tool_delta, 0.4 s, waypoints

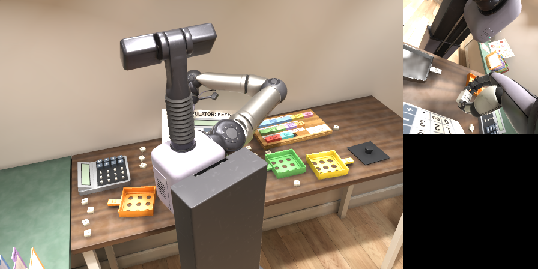R -86 800 1111, -1 100 1, -40 1 -92, 22, tips 13 22 104, 20 56 105, 5 57 105, -9 36 47. Base. Camera 995, -3 59 81, 100 5 0

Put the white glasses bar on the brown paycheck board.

R622427502500501581485t501510498i499494499m500496499r500500500 B500500500
